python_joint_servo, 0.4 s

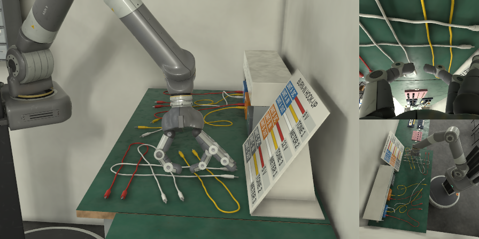R joints 65 33 16 107 -56 42 3, 355 -509 36, -10 -33 -94, 86 -50 9, 19, tips 0 -22 158, 30 125 157, 0 20 160, -30 122 159. Torso joints 676. Base. Camera -120 -1391 560, 43 83 -35, 89 -46 0
arm.servo_j([1.138, 0.580, 0.278, 1.869, -0.972, 0.741, 0.052])
arm.gripper.move(0.019)
arm.move_thumb(0.000, -0.022, 0.158)
arm.move_index(0.030, 0.125, 0.157)
arm.move_middle(0.000, 0.020, 0.160)
arm.move_ring(-0.030, 0.122, 0.159)
torso.move(0.676)
base.move(0.000, 0.000, 0.000)

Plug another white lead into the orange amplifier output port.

arm.servo_j([1.191, 0.640, 0.243, 1.751, -0.919, 0.839, -0.014])
arm.move_index(0.030, 0.124, 0.157)
arm.move_ring(-0.030, 0.126, 0.156)
